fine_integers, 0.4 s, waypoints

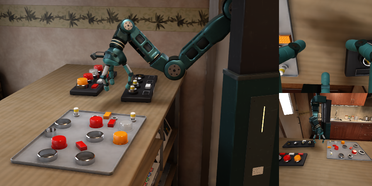R 213 461 942, 0 0 -100, 55 -84 0, 83, tips 0 -49 152, 43 25 153, -44 25 152. Base. Camera -1273 780 1405, 91 -26 -31, -28 -96 -1
21268,46102,94178,30068,8998,64,8325,0,-4948,15243,4327,2498,15255,-4358,2516,15229,0,0,0

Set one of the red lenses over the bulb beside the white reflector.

8318,54451,93098,27641,14921,-58,8365,0,-4900,15240,4364,2542,15258,-4370,2486,15242,1,0,-2
